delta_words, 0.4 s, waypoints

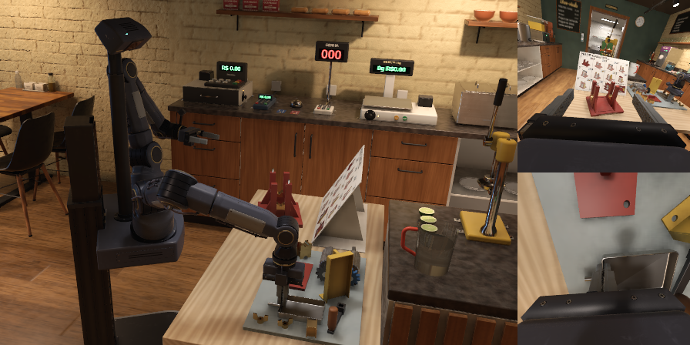R 92 857 1203, 0 100 0, 97 0 -24, 3. L -181 620 1965, 94 7 -34, -33 -11 -94, 110. Base. Camera 886, 1 36 93, 100 -3 0

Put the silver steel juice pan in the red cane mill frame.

R left 37 up 38 away 43 ccw 1 close 3 L right 0 tipaway 0 B500500500
